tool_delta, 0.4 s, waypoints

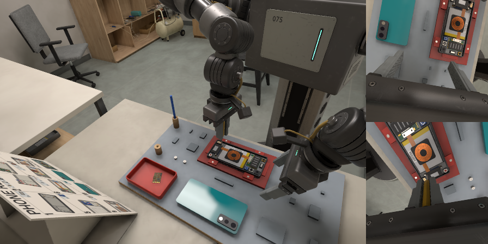R 72 459 466, 0 100 0, -74 0 -68, 14. L 169 451 296, -38 88 27, 55 -1 84, 94. Camera 552, -7 65 76, 99 10 0

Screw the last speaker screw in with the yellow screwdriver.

R501506498500501392487 L500500500
